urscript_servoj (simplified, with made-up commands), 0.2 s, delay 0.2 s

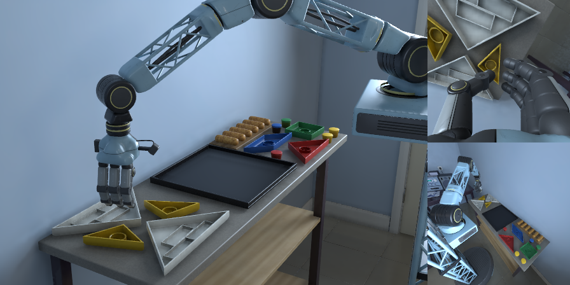R joints -39 63 9 60 -9 57 -52, 698 595 158, 0 0 -100, -18 98 0, 14, tips 0 -20 176, 30 18 178, 0 18 178, -30 18 178. Torso joints 681. Camera -6 1749 805, 34 -87 -35, -93 -36 0
servoj([-0.6788, 1.1017, 0.1503, 1.0516, -0.1607, 1.0031, -0.9137])
rq_move(231)
set_thumb([0.000, -0.020, 0.176])
set_index([0.030, 0.018, 0.178])
set_middle([0.000, 0.018, 0.178])
set_ring([-0.030, 0.018, 0.178])
set_torso([0.681])

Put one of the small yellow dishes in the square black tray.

servoj([-0.6769, 1.0931, 0.1531, 1.0561, -0.1627, 1.0072, -0.9125])
rq_move(230)
set_torso([0.640])
